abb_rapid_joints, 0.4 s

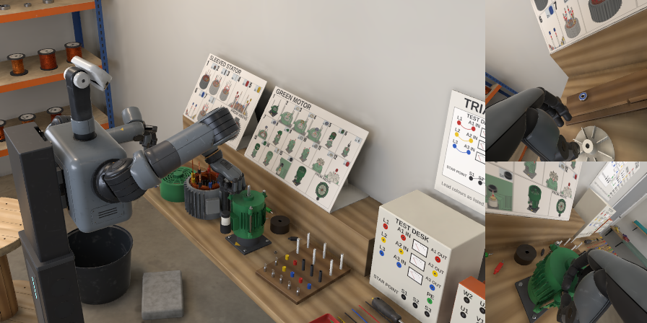R joints 112 38 -111 116 86 -86 154, 515 -57 185, -1 -1 -100, 52 -86 0, 0, tips 17 32 108, 24 53 109, 6 43 74, -13 40 66. L joints -17 52 8 120 22 -79 61, 452 506 119, 0 0 -100, -70 -72 1, 36, tips 17 -20 123, 26 -73 125, 6 -73 125, -13 -40 67. Torso joints 661. Base. Camera -402 -1595 1292, 46 74 -48, 85 -53 0
T_ROB_R: MoveAbsJ [112.0,37.9,-111.3,115.5,85.9,-85.7,153.8], vmax, fine, tool0;
T_ROB_R: g_MoveTo 0.2;
T_ROB_R: Set_thumb [16.8,31.6,108.0];
T_ROB_R: Set_index [24.5,53.1,109.0];
T_ROB_R: Set_middle [5.6,43.4,74.5];
T_ROB_R: Set_ring [-13.1,40.3,66.4];
T_ROB_L: MoveAbsJ [-17.0,52.2,7.5,120.1,21.7,-79.4,60.9], vmax, fine, tool0;
T_ROB_L: g_MoveTo 36.5;
T_ROB_L: Set_thumb [16.9,-20.3,123.5];
T_ROB_L: Set_index [25.9,-73.0,124.6];
T_ROB_L: Set_middle [5.6,-73.5,124.6];
T_ROB_L: Set_ring [-13.1,-40.4,66.7];
Set_torso [660.5];
Set_base [0.0,0.0,0.0];

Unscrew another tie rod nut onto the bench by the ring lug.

T_ROB_R: MoveAbsJ [113.5,43.5,-115.9,123.2,71.6,-76.5,141.2], vmax, fine, tool0;
T_ROB_R: g_MoveTo 0.4;
T_ROB_R: Set_thumb [18.1,37.7,105.4];
T_ROB_R: Set_index [24.6,49.7,106.2];
T_ROB_R: Set_middle [5.6,43.4,71.4];
T_ROB_R: Set_ring [-13.1,40.3,63.3];
T_ROB_L: MoveAbsJ [-16.8,52.3,7.4,120.2,21.7,-79.7,61.0], vmax, fine, tool0;
T_ROB_L: g_MoveTo 36.4;
T_ROB_L: Set_thumb [17.2,-19.9,123.5];
T_ROB_L: Set_index [26.0,-72.2,124.5];
T_ROB_L: Set_middle [5.6,-73.4,124.5];
T_ROB_L: Set_ring [-13.2,-40.5,66.2];
